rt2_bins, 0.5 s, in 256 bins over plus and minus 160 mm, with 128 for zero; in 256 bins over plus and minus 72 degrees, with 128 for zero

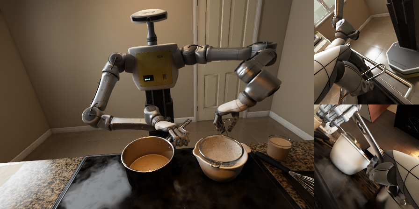R 603 87 48, 63 23 -74, 59 47 65, 0, tips 27 89 112, 24 97 115, 5 69 106, -13 64 100. L 545 296 97, -3 2 -100, 42 91 0, 6, tips 16 -37 134, 25 -60 136, 6 -57 135, -11 -64 131. Camera 1127 38 474, -92 -4 -38, 0 100 -10

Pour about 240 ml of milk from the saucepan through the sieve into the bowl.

0 128 128 128 128 128 128 255 127 126 127 128 142 134 128 119 112 128 120 112 128 128 128 128 128 128 255 128 128 128 128 128 128 128 128 128 128 128 128
